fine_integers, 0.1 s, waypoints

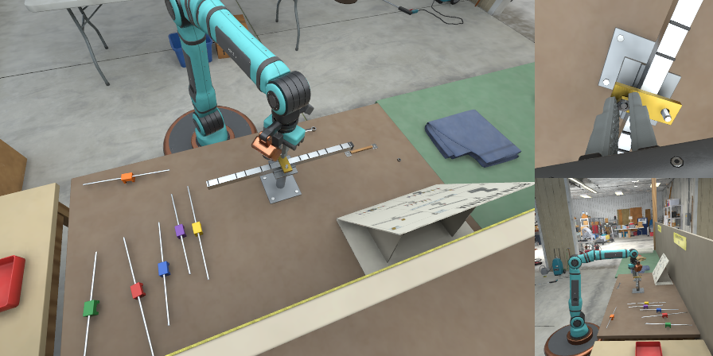R 669 97 171, 1 0 -100, 90 43 1, 12. Camera 1066 -163 788, -46 25 -85, 44 90 3
66855,9728,17144,16682,26554,45,1211

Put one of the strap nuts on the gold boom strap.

66849,9822,17178,26009,17670,101,0
